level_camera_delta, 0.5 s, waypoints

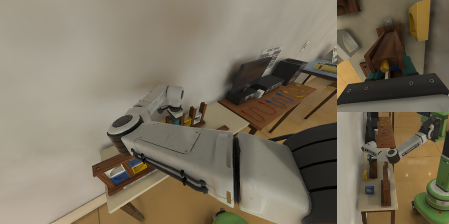R 37 528 493, 0 100 0, -51 0 86, 38. Base. Head -60 41. Camera 644, 0 66 75, 100 0 0

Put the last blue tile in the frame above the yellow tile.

R495402495500503501500 B500500500 E500500
